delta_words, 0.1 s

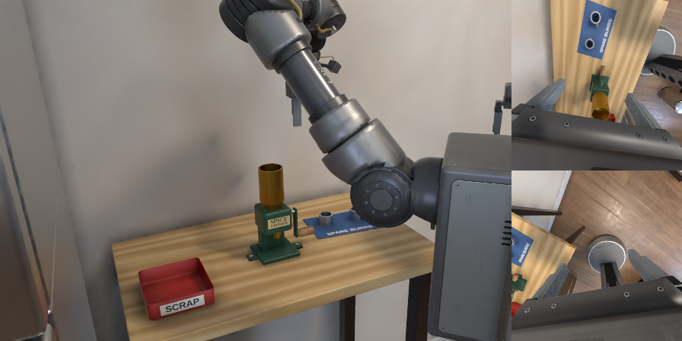R 566 323 956, 0 100 0, 91 0 -41, 110. L 105 298 1078, 0 100 0, 30 0 -95, 110. Camera 1436, -2 35 94, 100 6 0

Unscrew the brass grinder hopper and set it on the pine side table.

R right 0 tipaway 0 L left 21 near 16 cw 31
